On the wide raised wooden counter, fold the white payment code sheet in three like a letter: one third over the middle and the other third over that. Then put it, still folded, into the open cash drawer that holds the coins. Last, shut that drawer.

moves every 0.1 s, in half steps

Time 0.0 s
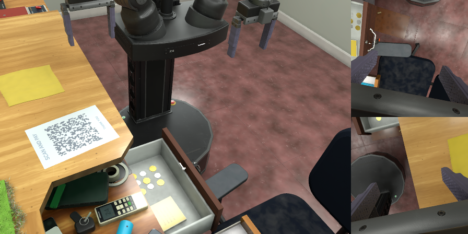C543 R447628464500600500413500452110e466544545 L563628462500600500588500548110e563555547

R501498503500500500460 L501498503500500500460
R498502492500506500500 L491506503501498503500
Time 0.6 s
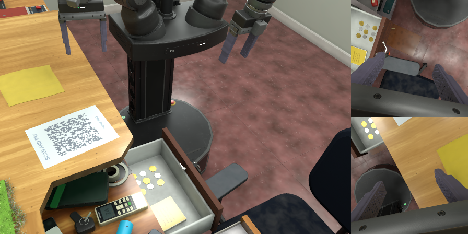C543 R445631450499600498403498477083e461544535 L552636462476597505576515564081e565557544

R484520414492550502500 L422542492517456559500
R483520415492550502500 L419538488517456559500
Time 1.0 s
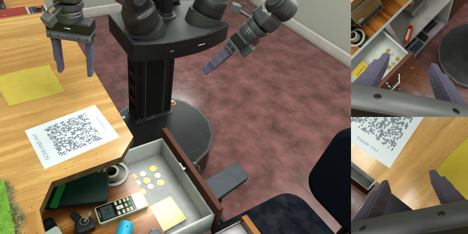C543 R441636431496600494401497515070e447549519 L534644459436577501539531587070e572563538

R485522416492550502500 L424526474515454557500
R485524416492550502500 L424524470517454559500
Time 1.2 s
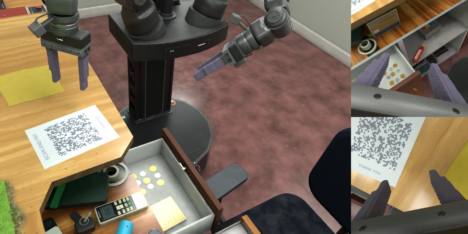C543 R439639421495600493406497534070e440554512 L525647455422562493516531594070e576566536

R485524416493548503500 L427518465516454560500
R483524415493548503500 L430514462514454559500
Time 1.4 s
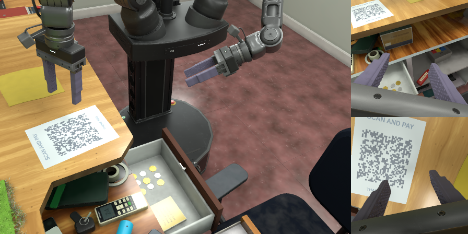C543 R437642412492599492414497551070e435561503 L517649451412544482493526596070e580570533

R483526415492550502500 L432512458514454559500e531552470
R487524425492546502500 L440510461513458554500
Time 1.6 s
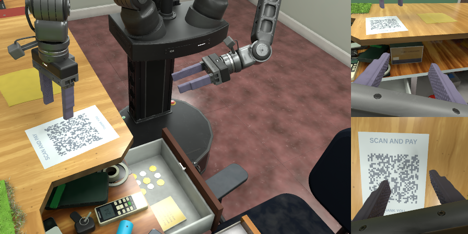C543 R435645402491599492425499567070e433568494 L509651446408525469473516595070e583576530

R488520437493538503500e519546441 L451508466511466545500
R491512451496530502500e529534452 L464504472511472535500
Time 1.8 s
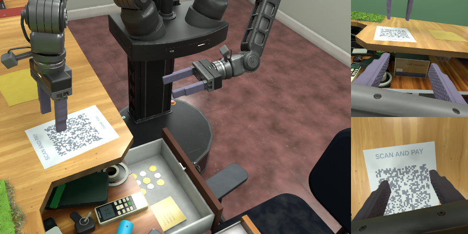C543 R434648395489599492435499576070e435573487 L504652442410513459460507591070e586582527

R494508465496522502500e526524464 L475502479507478526500
R496502481496512502500e517512480 L485500490504486517500
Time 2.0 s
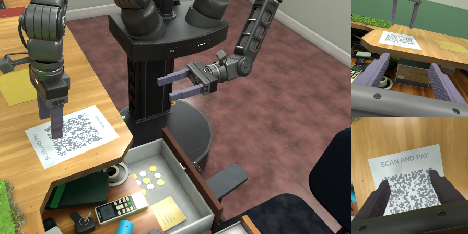C543 R433649392488599492441499581070e438576483 L502652440412506453453501588070e587586525

R499498494497504501500
hold
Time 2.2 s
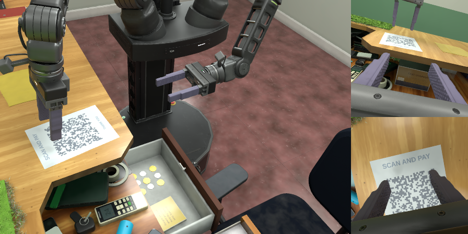C543 R433649391488599491442500581070e439577482 L501652440412505452452500588070e587587525

hold
R501498503 L502498501
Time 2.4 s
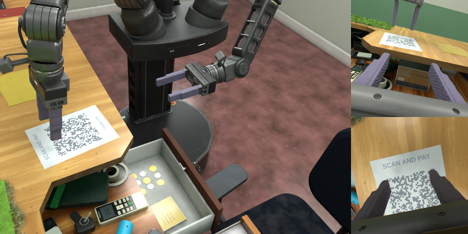C543 R433648391488599491442500581070e439576482 L501652440412505452452500588070e587587525

hold
hold
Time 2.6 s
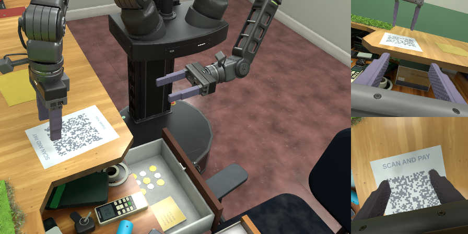C543 R433649391488599491442500581070e439577482 L501652440412505452452500588070e587587525

R501496506
hold
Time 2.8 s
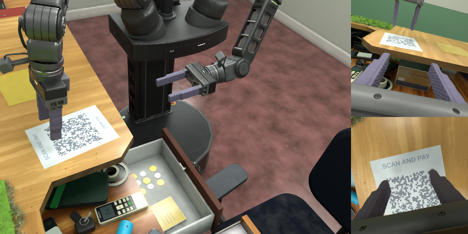C543 R433648392488599491442500581070e439576483 L501652440412505452452500588070e587587525

hold
R501500503 L501500503
R502512501 L499510502
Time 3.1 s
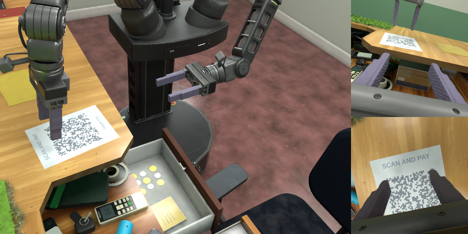C543 R433649392488599491442500581070e439576483 L501652440412505452452500588070e587587525

R500526500 L496520500
R500534500499500502500 L492534497
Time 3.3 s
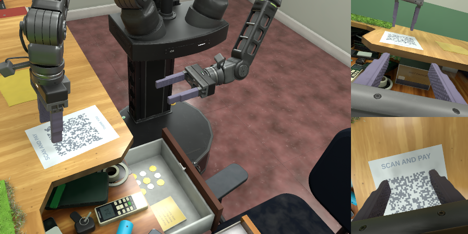C543 R433652391488599491442500581070e439577482 L501655439412505452452500588070e587589524

R500532500 L487542494
R502526501 L479544491
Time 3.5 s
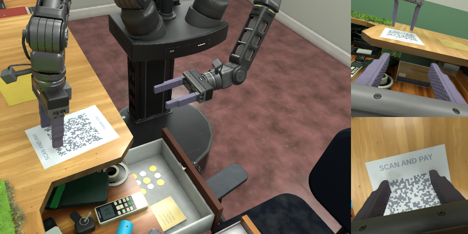C543 R433656391487599491442500581070e438578482 L499660438412505452452500588070e586593521

R501522503 L474540488
R501516503 L468532484
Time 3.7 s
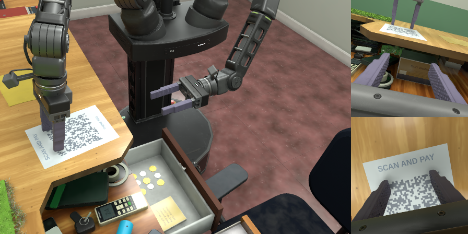C543 R433658391487599491442500581070e438578481 L496664437412505452452500588070e584598519

R501510506 L463524481
R509504515501502498500 L458516480
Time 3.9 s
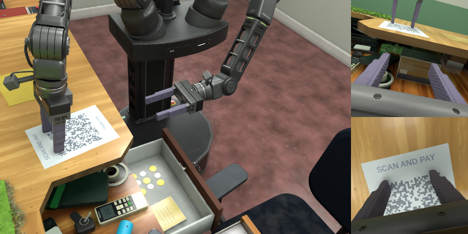C543 R433659391487599490442500581070e438578481 L493667435412505452452500588070e581602516

R519504529503506495500 L456510479
R533504545505508492500 L455502478
